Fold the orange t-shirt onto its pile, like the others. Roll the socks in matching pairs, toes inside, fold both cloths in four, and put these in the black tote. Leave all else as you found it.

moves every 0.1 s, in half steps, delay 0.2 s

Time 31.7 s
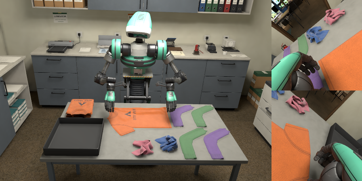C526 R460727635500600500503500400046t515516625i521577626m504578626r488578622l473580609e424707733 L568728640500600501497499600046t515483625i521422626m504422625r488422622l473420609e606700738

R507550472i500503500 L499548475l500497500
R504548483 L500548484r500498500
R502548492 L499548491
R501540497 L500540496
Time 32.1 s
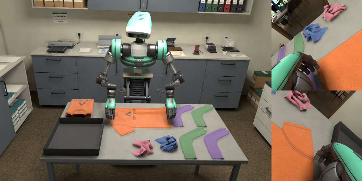C526 R461738628500600500503500400053t515513625i521581626m504581626r488582622l472584609e428707729 L567738633500600501497499600053t515487625i521419626m504419625r488419622l472416609e601702735

R499530498 L502530499
R500520500 L500520500
R500514500 L500516500
R500508500 L500508500
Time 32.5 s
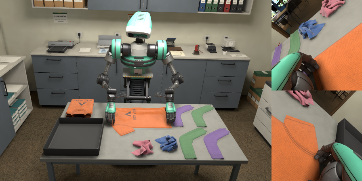C526 R461746627500600500503500400054t515512625i521581626m504581626r488582622l472584609e430708730 L567747632500600501497499600054t515488625i521419626m504419625r488418622l472416609e599703735

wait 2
R500506500 L500504500
hold
Rm499501500 Li499499499m500499500
hold
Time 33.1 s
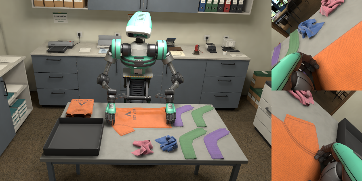C526 R461747627500600500503500400054t515512625i521581625m504581626r488582622l472584609e430708730 L567748632500600500497500600054t515488625i521419626m504419625r488418622l472416609e599704735

Rt500504500i500497500m500497500r500497500l500498500 Lt501497500i500503500m500503500r500503500l500502500
Rt500505500i500495500m500495500r500495500l500496500 L500502500t500495500i500505500m500505500r500505500l500504500
Rm500495500r500495500 Lr500505500l500504500
Rt500505500i500496500m500496500r500496500l500496500 Lt500495500i500505500m500504500r500504500l500504500
Rt500505500i500497500l500496500 Lt501494499i500503500m500501500r500505500l500506500
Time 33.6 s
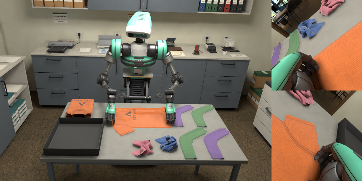C526 R461747627500600500503500400050t515513625i521578626m504578625r488579622l472581609e430708730 L567748633500600500497500600048t515485625i521422625m504422625r488422622l472419609e599704735

Rt500501500i500499500m500499500r500497500l500496500 Lt501482497i500509499m500504499r500505500l500506500
Rt501512498i500494499m500496499r500494500l500493500 Lt502473493i500514497m500508498r500504500l500505500
Rt502522496i500488498m500493499r500494500 Lt501480495i500511498m500507499r500504500l500504500
Rt502528493i499485497m500492498r500495500l500495500 Lt501488497i500509499m500507500r500506500l500506500
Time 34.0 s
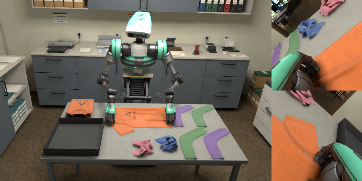C526 R461747627500600500503500400043t515517624i521575625m504574625r488574622l472575609e430708730 L567748633500600500497500600023t516468622i521432624m504428624r488428622l472426609e599704735

Rt502525492i499485497m500491498r500495500l500495500 Lt501490497i500508498m500507499r500506500l500506500
Rt501517494i500488497m500491498r500493500l500494500 Lt500495499i500506499m500506499r500506500l500506500
Rt501510497i500491498m500493499r500493500l500493500 Lt500494498i500506499m500506499r500505500l500505500
Rt501510496i500490497m500494499r500494500l500494500 Lt501490496i499509498m500506499r500504500l500504500
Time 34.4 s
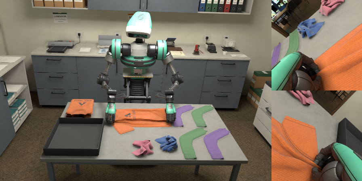C526 R461747626500600500503500400004t517543618i520561623m504565623r488567622l472569610e430708730 L567748632500600500497500600002t517455619i521441622m504435623r488434622l472432609e599704735

Rt501512496i499489497m501494499r500495500l500495500 Lt501488495i499510497m500505499r500504500l500504500
Rt501513495i499488497m501493499r500496500l500496500 Lt501487495i499511497m500504500r500503500l500503500
Ri500487496 Lt501486494i500512496m500504500r500503500l500503500
Rt501515494i500486496m500492498r500497500l500497500 Li500513496m500505500r500503500l500503500
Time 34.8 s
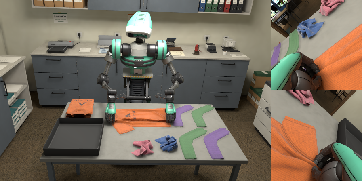C526 R461747627500600500503500400002t517544619i520560624m504561624r488560622l472561610e430708730 L567748633500600500497500600000t517455619i520441624m504441622r488440622l472438609e599704735

Rt501516493i500485495m500492497r500497500l501497500 Lt502485493i500514495m500505499r500503500l500503500
Ri499484495m500491497r500497500 Li499515495m500505498r500503500l500503500
Rt501518492i499484494m500491497r500497499l500497500 Lt501484492m500505498r500503500
Ri499483494m500491497 Li499516494l500502500
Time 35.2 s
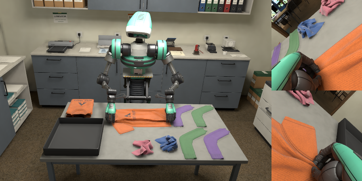C526 R461747627500600499503499400001t517543620i521559625m504559625r488556622l472558610e430708730 L567748633500600500497500600000t517454620i521441624m504444623r488443622l472441609e599704735

Rm501491496r500498500 Lt502483492r500502500
Rt501519491m501490496r500498500l500498500 Lm501504499l501502500
Rt501520491i498482493 Lt501482492i498516494m501504499
Lr500501500
R499506503r500498500 Lt501482491i498517494m500505498l500501500
Rt501521491i499481493m500490496l500499500 Lt501481491i499518493r500501500l500501500
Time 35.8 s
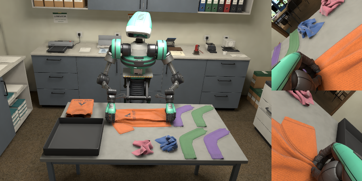C526 R461747627500600499503499400001t517543621i521559626m504558625r488553622l472554610e430708730 L567748633500600500497500600000t517454620i521441625m504445624r488446622l473445609e599704735

R498498501t502521490 L500496500m500506498r500501500
R498486504 L501484502i499519493r500501500l500501500
R497470507t502522489i501480492m501489495r500498500l501498500 L501466506r500501500
R497454511 L500452512t501480490r500501500l500501500
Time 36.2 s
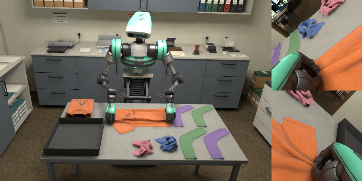C526 R461746627500600500503500400000t516543622i519559626m503557626r488551622l472553610e430708730 L567747633500600501497499600000t517453621i522441626m504446624r488448622l473446609e599704735

R498446515t502523489 L500446516i498519492m501506497r500502500l500502500
R498446520 L500448519e521486504
R499450524i497480492 L499450524t501479489i497520492
R498452527m502489495 L499452529
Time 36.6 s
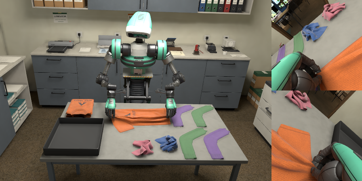C526 R461735630500600500503500400000t518542622i523559626m503556626r487550622l473551610e427707731 L567736636500600500497500600000t518454621i524441626m504447624r488450622l473448610e603702736

R498452532 L499454533
R499452536 L500452535
R500456538r500499500 L498454539
R498458539l500499500 L499458540
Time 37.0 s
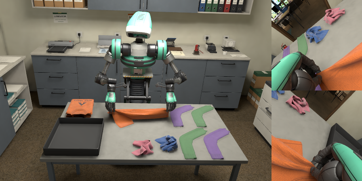C526 R460726636500600500503500400000t519542622i524558627m504556626r487550622l473551610e425707732 L567727642500600500497500600000t517454621i522441626m504448623r488450622l473448609e606700738

R499460540 L499462540
R499464540 L499464540
R497466542 L497466542
R497468544 L498468543
